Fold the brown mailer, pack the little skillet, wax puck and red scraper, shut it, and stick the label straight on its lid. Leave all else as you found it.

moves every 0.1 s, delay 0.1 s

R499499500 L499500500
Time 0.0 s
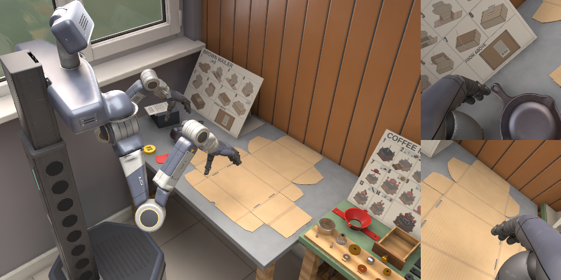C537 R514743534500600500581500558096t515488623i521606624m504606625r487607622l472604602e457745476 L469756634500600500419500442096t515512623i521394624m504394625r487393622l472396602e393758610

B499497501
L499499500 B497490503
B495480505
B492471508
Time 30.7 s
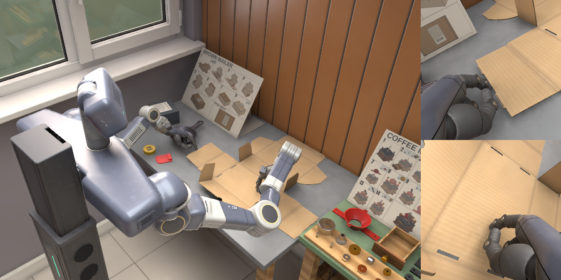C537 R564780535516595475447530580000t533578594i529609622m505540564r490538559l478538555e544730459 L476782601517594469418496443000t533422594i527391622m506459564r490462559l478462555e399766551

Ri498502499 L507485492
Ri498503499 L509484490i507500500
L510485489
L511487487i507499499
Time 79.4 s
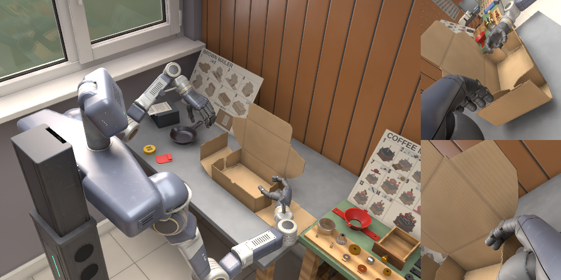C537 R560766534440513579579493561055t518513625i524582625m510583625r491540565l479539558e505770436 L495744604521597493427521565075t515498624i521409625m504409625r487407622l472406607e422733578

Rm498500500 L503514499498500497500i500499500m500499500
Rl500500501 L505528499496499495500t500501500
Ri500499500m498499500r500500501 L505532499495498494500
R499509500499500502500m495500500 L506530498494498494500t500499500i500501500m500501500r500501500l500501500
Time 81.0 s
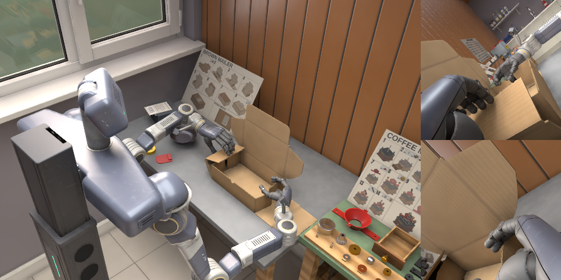C537 R560766534440513579579493561046t519518624i523579625m510579625r490541561l479540555e505770436 L520766576547581464444559559068t515495624i521411625m504412625r487412622l473413610e429751562

Rr500500502l500500502 L514506483513503512500t500498500i500501500m500501500r500503500
Rr500500502 L509507489513501513500t501489500i500505500m500503500r500505500l499501499
L506508493513500512500t501477498i500511500m500506499l499500499
Rl501500501 L505509495513500512500t501485499i500507500m500504499l499499498
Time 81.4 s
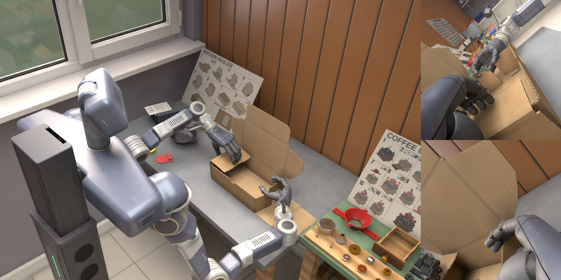C537 R560766534440513579579493561048t518517624i523580625m510579625r490541563l478540557e505770436 L524769571529594481437534570057t515487624i521415625m504415625r488416622l473418611e433748563

Rr500500501 L504510496513500512500t500495500i500507500m500504500r500505500l499501498e505490505
Rt497497500 L503512496513500512500m500503500r500506500l499503498
L502513497511500510500t500495500i500504500m500505500r500506500l500504499
L501510499509500508500t501492499i500504499m500504500r500505500l500504500
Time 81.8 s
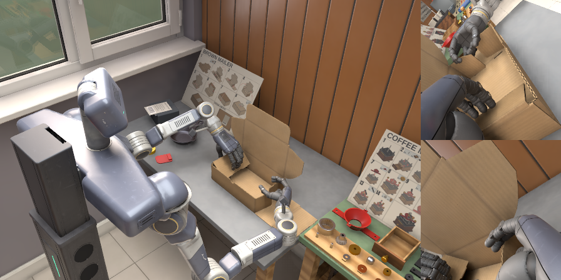C537 R560766534440513579579493561048t519516625i523580625m510579625r490541564l479540558e505770436 L524774571512599500433508574049t515485624i521421625m504420625r488422622l472421609e436744564

L500508500507500506500t501490499i500504499m500504500l500503500
L499507500505500504500t501489499i500505500m500504500r500503500l500503500
L499507501504500503500t501489499i500505500m500504500r500503500l500503500
L500507501504500503500t501488498i500505500m500504500r500503500l500503500
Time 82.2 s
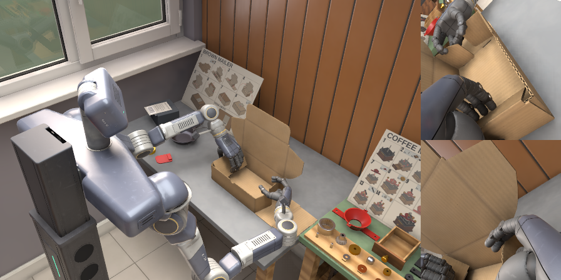C537 R560766534440513579579493561049t519516625i523580625m510579625r490541564l479540558e505770436 L523777572505600509433497574038t515479624i521426625m504425625r488427622l472425609e437743564

L500506500503500503500t501487498i500506500m500504500r500504500l500504500
L499504500t501487497i500506499m500504499
L499503501t501486497i500506499m500504499r500503500l500503500
L499504501t502485497i500507499m500504500r500503500l500503500
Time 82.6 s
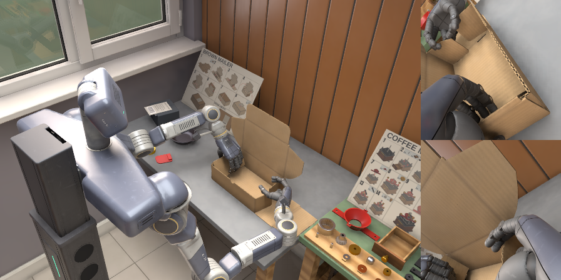C537 R560766534440513579579493561049t519516625i523580625m510579625r490541564l479540558e505770436 L523778572502599512433493574029t515474623i521430625m504430624r488431622l472429609e437743564

L498503501t502485497i500507499m500504500
L498503501499500499500t502484496i500509498m500505499r500502500l500502500
L498503501498500499500t502483496i500510498m500506499r500504499l500502500
L498503501498501499500t502483495i500511497m500506498r500505499l500502500
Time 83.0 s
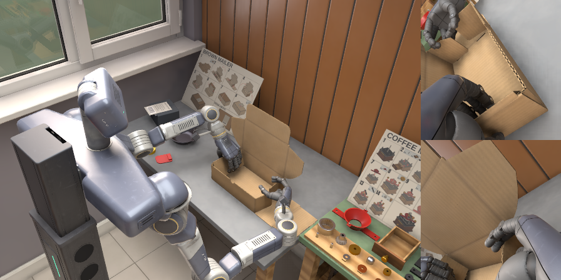C537 R560766534440513579579493561049t519516625i523580625m510579625r490541564l479540558e505770436 L522778573503599511433494574024t515470623i521432625m504432625r487432622l472432609e436743564

L498502501497501498500t502482495i499511497m500507498l500502500
L498502501497500497500t502481495i499512497m500507498r500504499l500502500
L498502502495501496500t503481494m500507498r501505499
L497502503493501495500t503480494i500513497m500508498l500502500
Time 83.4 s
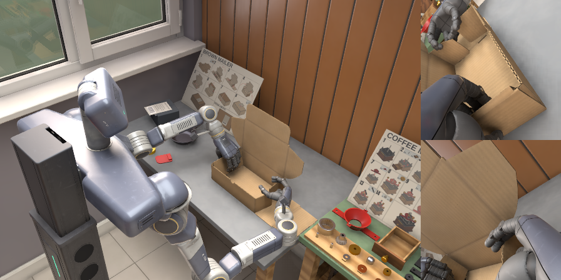C537 R560766534440513579579493561049t519516625i523580625m510579625r490541564l479540558e505770436 L521779574507600506434500575018t514467623i520434625m504434625r487435622l472434609e435744564

L498501502494500495500t503480493i500514496m501509497r500505498l500502500
L498500502495500496500t503480493i500515495m501509497r500506498l500502500
L499499501495500496500t504479492i499515495m501510497l500502500
L499498501496500496500t504478492i499516495
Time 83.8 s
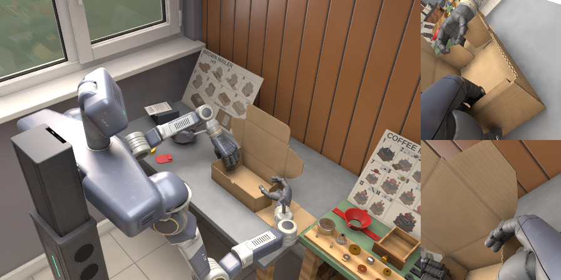C537 R560766534440513579579493561049t519516625i523580625m510579625r490541564l479540558e505770436 L521778574513599498434510575013t515465622i521437625m504436625r487436621l472436609e434746564

L499497500496500496500t504477491i499516494m500510496l501502500
L499497500496500497500t504475490i500517494m500511496r501505498l501502500
L499497501496500497500t504474489
L499496501496500496500
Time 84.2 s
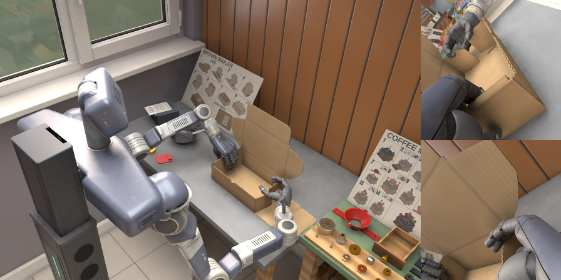C537 R560766534440513579579493561049t519516625i523580625m510579625r490541564l479540558e505770436 L521777574518598493436517575011t515464622i522438625m504437625r488437621l472437609e433747564

L499497501496499496500t504473488i499517493m500511495l500503499
L500497501496499496500
Lt505472487i498518492m500512494r500505498
L500498500
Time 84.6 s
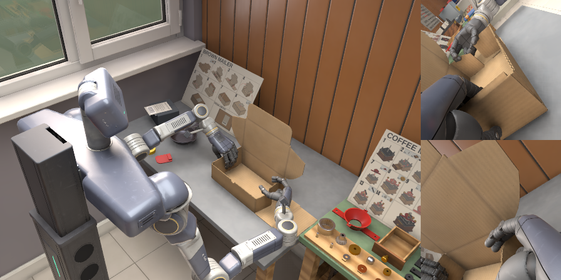C537 R560766534440513579579493561049t519516625i523580625m510579625r490541564l479540558e505770436 L521777574522597489436523574010t515463622i521438625m504438625r488437621l472436609e432747564

L500498500499499499500t505471486i499519492r500506498
hold
hold
Lm501512493l501505499
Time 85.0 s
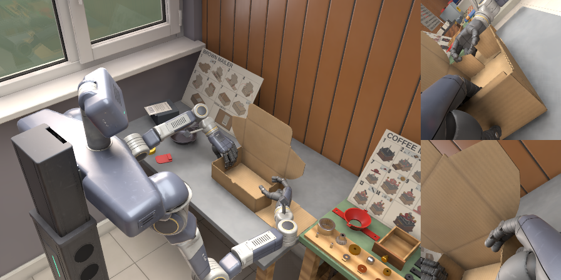C537 R560766534440513579579493561049t519516625i523580625m510579625r490541564l479540558e505770436 L521776574522597488436523574008t515462622i522439625m504438625r488437621l472436609e432747564

hold
L500499499
hold
hold
L500502499501500501500t505474489i498515494m500510495r500504499l500503499
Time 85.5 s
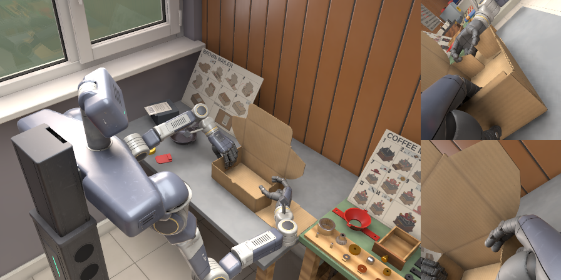C537 R560766534440513579579493561049t519516625i523580625m510579625r490541564l479540558e505770436 L521776574522597488436523574008t515462622i522440624m504439624r488438621l472436609e432747564

L500505499504500503500t504482493i498511496m500508496r500503499
L501506499505499503500t503490497i499507498m500506497
L501506499504499503500t503494498i499505498m501505497l500502500
L501504499502499502500t502496499i500503499m501504498r500501500l500501500
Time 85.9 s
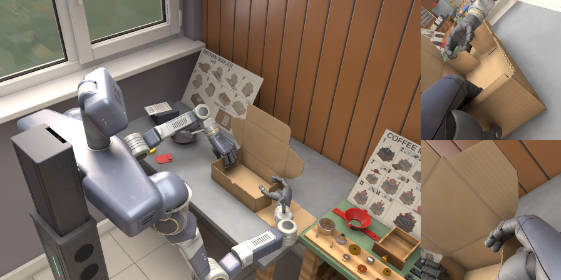C537 R560766534440513579579493561049t519516625i523580625m510579625r490541564l479540558e505770436 L521778574517598494435516575010t515464623i521439625m504439624r487438621l472438609e433747564

Lt501497499i500502499
Lt501497500m500503499
Lt501498500m500502499
Li500501500
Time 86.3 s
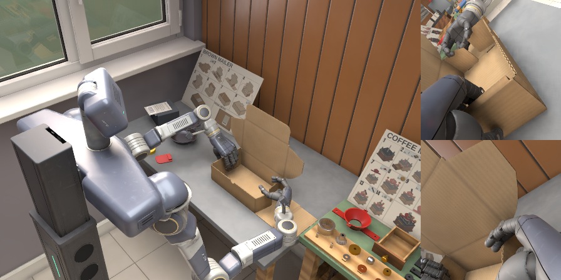C537 R560766534440513579579493561049t519516625i523580625m510579625r490541564l479540558e505770436 L521778574516599495435514575012t515466624i521439624m504439624r487438621l472438609e433747564

hold
L499503501t501493498i500503499m500503499
Lt502481493i499510497m500506498r500502500
Lt504468485i499517494m500510496r501504499l500501500
Lt504466483i499518493m500511496r501505499l501502500
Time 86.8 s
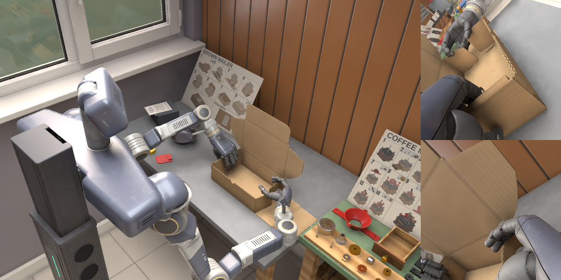C537 R560766534440513579579493561049t519516625i523580625m510579625r490541564l479540558e505770436 L521779574516599495435514575009t515464623i521441624m504440624r487439621l472438609e433747564

Lm500510496r500505499
L501499498499500499500t504469484i499516493m501510496r500504499l500502500
L501498498497500498500r500505499
L501497499496500497500
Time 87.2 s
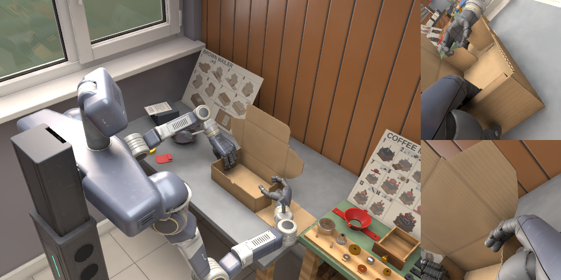C537 R560766534440513579579493561049t519516625i523580625m510579625r490541564l479540558e505770436 L520779574517598494435515574003t515461622i520443624m504442624r488441621l472439609e432747563

L501496499496500497500l501503499
L501496499496500497500
L501496499496500497500r501506498
L501497499
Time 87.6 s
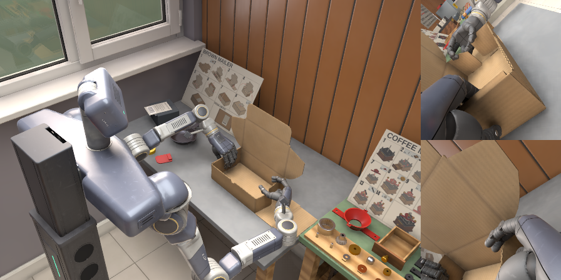C537 R560766534440513579579493561049t519516625i523580625m510579625r490541564l479540558e505770436 L520777574521597489436522574003t515461622i520443624m505443624r487441621l472439609e432747563

L501498499499499498500
hold
hold
hold
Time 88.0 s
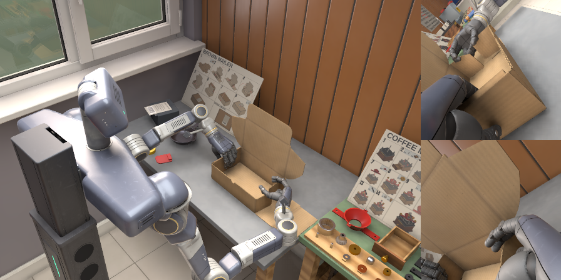C537 R560766534440513579579493561049t519516625i523580625m510579625r490541564l479540558e505770436 L520777574522597488437523574003t515461622i520443624m505442624r488442622l472438609e432748563

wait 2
L501503500
L501507500498499498500
L501509500497499497500
L501509499
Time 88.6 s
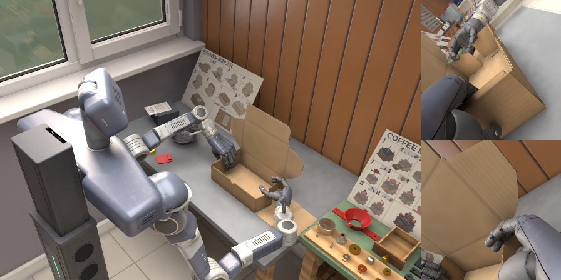C537 R560766534440513579579493561049t519516625i523580625m510579625r490541564l479540558e505770436 L520779574524596486437526573003t515461622i520443624m505442624r488442622l472439609e432748563

L501513499498499498500
L501517499497499499500t504470485i500515494m500510495
L501521499497499499500t505467482i500516493m500508496r500505498l500502500
L501525500497499500500
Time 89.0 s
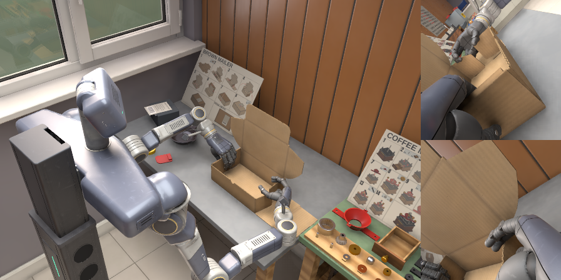C537 R560766534440513579579493561049t519516625i523580625m510580625r490541564l479540558e505770436 L520779575527595485439529573003t515461622i519443624m505442624r488441622l472437609e432749562

L501529500496498500500
R501510502 L501532499496498500500
L501532499
L501532499
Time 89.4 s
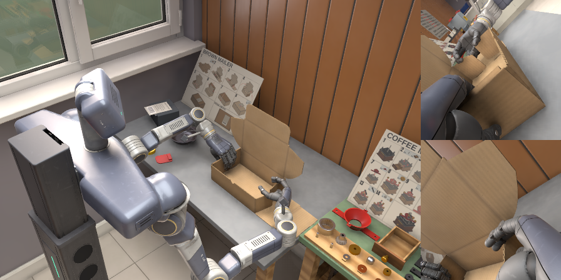C537 R560766533440513579579493561050t518516625i523580625m509581625r490541564l479540558e505770436 L520780575529594485439531573003t515461622i519443624m505442623r487441621l471436609e432749562

hold
hold
hold
hold
Lt504473487i501513495m500506498r501504499l502503499
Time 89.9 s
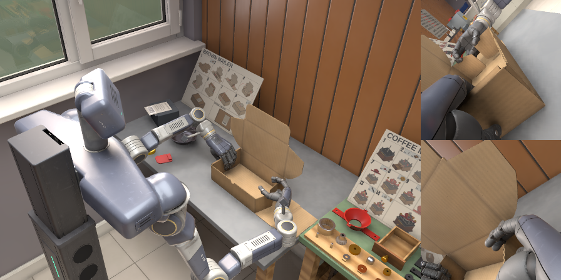C537 R560766533440513579579493561050t518516625i523580625m509581625r490541564l479540558e506770436 L520780575529595485439530573003t515461622i519443624m505442623r487441621l471436609e432749562

Lt503477490i501510496m500505498
Lt502481492i501508497m500504499r500503499l501502500
Lt502483494i500507498m500503499l501501500
Lt502484495
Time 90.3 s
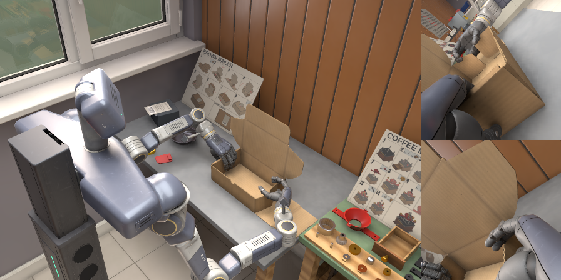C537 R560766533440513579579493561050t518515625i523580625m509581625r490541564l479540558e505770436 L521781575529594485439531573005t515462622i521443624m505442624r487441622l472435609e432749562

L500528499t502485495i500506498l501502500
Lt502485495i500505498m500502499l501501500
Li500504499
Lt502486496
Ll500501500
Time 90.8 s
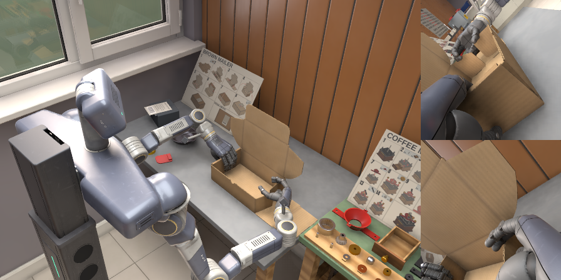C537 R560766533440513579579493561050t518515625i523580625m509581625r490541564l479540558e505770436 L521781575530594485439531573006t515463622i521443624m505442624r487442621l472432609e431750562

R500509504m497500500l500499501 L499524499m499501500
R496506508t496492501i500506501m497506501r500500501 L499520499
R493501511t497481500i500514501m498517501 L499515499497500501500
R495486509498499501500t498476498i500521500m498523500r500500501l500500501 L499511499498500500500
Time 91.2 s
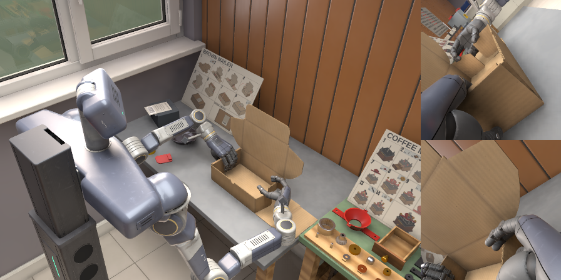C537 R558766535440513579579494561065t516507626i523587626m509587626r490540565l479539559e505771436 L521782575529595486438530573006t515464623i521443624m504442624r487442621l472432609e431750562

R500471503496498498500t499480497i500519498m499521499r500500501e513494495 L499507499498500500500
R504473497493496493500t500489498m498513499e522489492 L499502498498500500500
R506483493490495489500m499504500 L499498499499500500500t501489496m501503499
R506489491489494487500m499500500 L495498504
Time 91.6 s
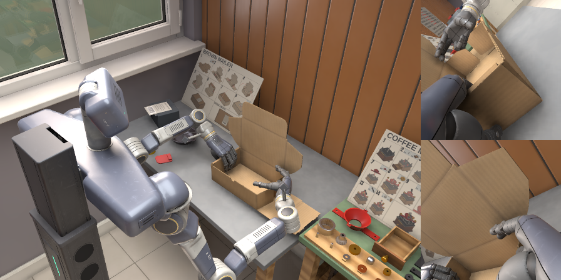C537 R560756535438527574575493566096t515487623i523605624m507608625r490540566l479539560e513767434 L521782575529595486438530573005t516462623i521442624m504441625r487441622l472433609e431751562

R506493491489493487500t500501500m500498500 L489498511l500501500
R506494492489493487500 L483499517e492496508
R506496493489494487500 L481499520500500499500e491495509
R505497493489494487500 L481499521e493494508
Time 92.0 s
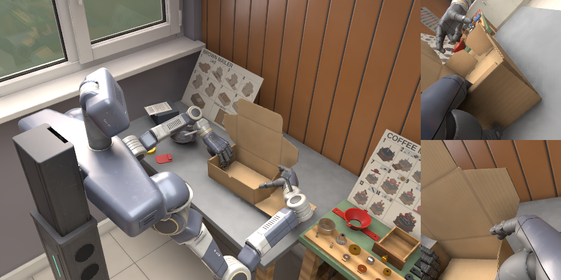C537 R563755531439551561566491574096t515488623i523605624m507606625r490540566l479539560e523760432 L515781582529595486438530573005t516462623i521442624m505442624r487442621l472434609e427749564

R505496492489493487500 L480499521
R506497492489493487500 L480500522
R505498492489494487500 L480500522
R504498491489494487500 L481499522
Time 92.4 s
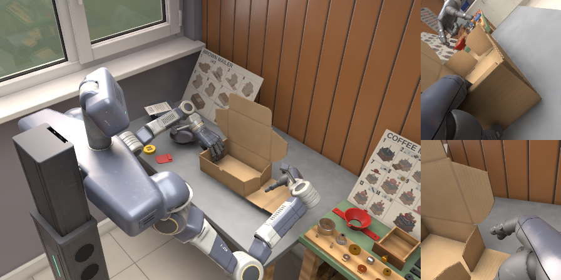C537 R566754527446572544557492582096t515488623i523605624m507606625r490540566l479539560e531752431 L506781592529595485439530573005t516462623i521442624m505442624r487442621l472434609e425747568

R504498491489494487500 L482499520t500492497i500505498m500502499r500502500l500501500
R504500490489494487500 L489499511501500501500t500497499i500502499m500501499r500501500
R503502489489493487500e512484496 L496498502502500503500t500501500i500499500m500499500r500499500l500499500
R503503487489493487500 L499498498502500504500t500502500i500498500m500498500r500497500l500497500
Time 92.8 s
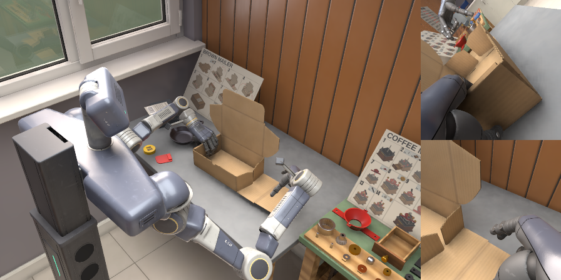C537 R568755522459588525547496588096t515488623i523605624m507606625r490540566l479539560e536746429 L502781598527595487438528573007t516464623i521441624m504441624r487441622l472435609e424744570

R502504486489494487500 L500498498502500504500t500499500i500499500m500499500r500499500l500498500
R501507485489494487500 L500497498502499504500t500500499i500498500m500498500r500498500l500498500
R500510483489494487500 L499494499502499504500t500506500i500493500m500493500r500491500l500493500
R499512481489494487500 L499477499504500505500t499514501i500489501m500489501r500490500l500492500
